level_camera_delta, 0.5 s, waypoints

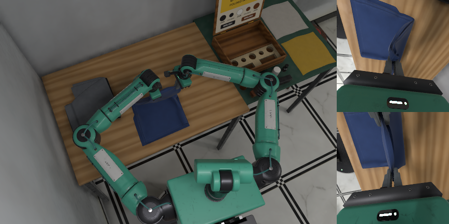R 82 1376 769, -20 98 0, -42 -9 90, 7. L -34 1375 714, 9 99 14, -41 -9 91, 7. Base. Camera 1559, 2 91 41, 100 -3 0

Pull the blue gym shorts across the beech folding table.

R554546389534501515501 L553547388533499517498 B500500500
